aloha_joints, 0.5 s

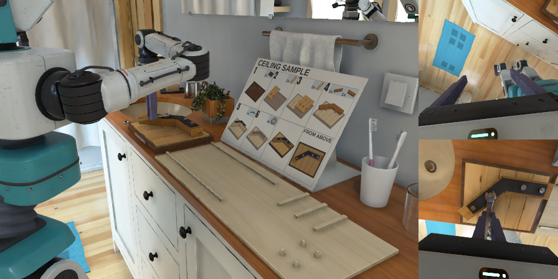R joints 96 24 -85 85 95 -98 97, 496 -94 72, -1 0 -100, -57 -82 0, 13. L joints 155 67 -116 121 -51 108 -125, 290 300 223, 0 0 -100, 0 -100 0, 128. Torso joints 345. Base. Camera -497 -796 439, 84 41 -36, 43 -90 -1
[2.713, 1.178, -2.018, 2.113, -0.889, 1.887, -2.186, 1.00, 1.677, 0.411, -1.484, 1.479, 1.662, -1.711, 1.690, 0.10, 0.345, 0.000, 0.000, 0.000]

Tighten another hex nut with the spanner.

[2.712, 1.177, -2.018, 2.112, -0.890, 1.886, -2.186, 1.00, 1.676, 0.382, -1.485, 1.435, 1.659, -1.710, 1.825, 0.00, 0.345, 0.000, 0.000, 0.000]
